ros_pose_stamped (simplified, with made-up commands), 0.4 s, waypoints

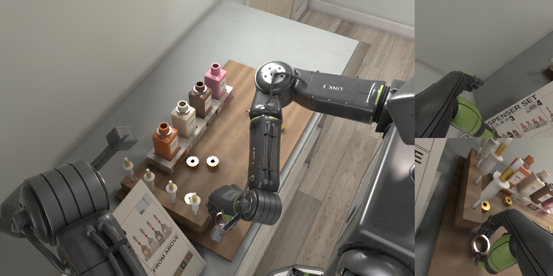R 358 52 30, -1 0 -100, 93 -37 0, 33, tips 15 23 124, 24 70 125, 6 71 125, -10 40 61, -21 39 55. L 467 355 411, 0 0 -100, -100 0 0, 96, tips 15 12 123, 21 -106 124, 4 -106 125, -13 -107 122, -28 -104 102. Base. Camera 158 455 920, 32 -54 -78, -86 -51 -1
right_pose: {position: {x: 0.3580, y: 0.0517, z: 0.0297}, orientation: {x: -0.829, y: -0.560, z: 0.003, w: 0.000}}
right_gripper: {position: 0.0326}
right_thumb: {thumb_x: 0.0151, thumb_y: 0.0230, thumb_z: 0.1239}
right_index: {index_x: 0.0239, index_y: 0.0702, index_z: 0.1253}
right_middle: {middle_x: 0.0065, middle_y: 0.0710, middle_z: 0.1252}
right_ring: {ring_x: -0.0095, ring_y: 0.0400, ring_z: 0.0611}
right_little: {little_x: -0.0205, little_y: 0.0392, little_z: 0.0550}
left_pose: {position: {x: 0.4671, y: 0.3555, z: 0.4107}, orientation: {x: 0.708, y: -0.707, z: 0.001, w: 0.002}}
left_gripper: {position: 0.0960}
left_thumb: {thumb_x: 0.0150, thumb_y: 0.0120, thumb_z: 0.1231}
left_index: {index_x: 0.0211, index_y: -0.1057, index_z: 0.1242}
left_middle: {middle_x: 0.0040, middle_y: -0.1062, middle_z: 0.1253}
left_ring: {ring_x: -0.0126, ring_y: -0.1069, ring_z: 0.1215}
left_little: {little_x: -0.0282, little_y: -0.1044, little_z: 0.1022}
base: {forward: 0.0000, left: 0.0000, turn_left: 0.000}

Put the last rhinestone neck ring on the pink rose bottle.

right_pose: {position: {x: 0.3792, y: 0.0184, z: 0.0880}, orientation: {x: -0.820, y: -0.573, z: 0.003, w: 0.000}}
right_gripper: {position: 0.0178}
right_thumb: {thumb_x: 0.0151, thumb_y: 0.0280, thumb_z: 0.1229}
right_index: {index_x: 0.0235, index_y: 0.0667, index_z: 0.1247}
right_middle: {middle_x: 0.0056, middle_y: 0.0664, middle_z: 0.1239}
right_ring: {ring_x: -0.0095, ring_y: 0.0410, ring_z: 0.0578}
right_little: {little_x: -0.0205, little_y: 0.0400, little_z: 0.0524}
left_pose: {position: {x: 0.4669, y: 0.3559, z: 0.4108}, orientation: {x: 0.708, y: -0.707, z: 0.001, w: 0.002}}
left_thumb: {thumb_x: 0.0150, thumb_y: 0.0119, thumb_z: 0.1231}
base: {forward: 0.0000, left: 0.0001, turn_left: 0.000}
